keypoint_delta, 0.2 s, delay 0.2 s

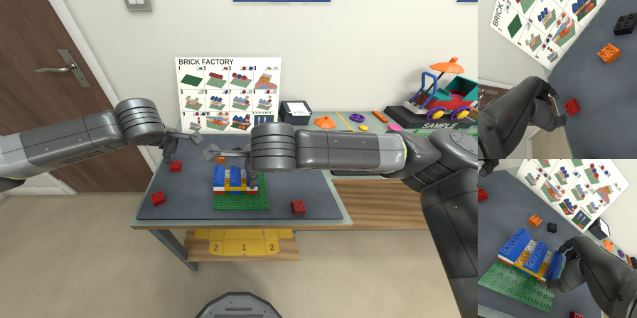R 37 363 291, 0 100 1, 0 -1 100, 39, tips 15 10 124, 16 82 125, 6 45 63, -10 42 56, -22 42 51. L -217 362 365, -26 97 0, -1 0 -100, 24, tips 15 -20 124, 15 -74 125, 6 -44 74, -10 -40 66, -21 -39 59. Base. Head 0 34. Camera 436, 0 72 70, 100 0 0

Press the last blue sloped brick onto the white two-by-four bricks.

R500500500501499495500500504t500499500i500502500m500500500r500500500l501499500 L500500501500500504500500495t500500500i500500500m500500500r500500500l500500500 B500500500
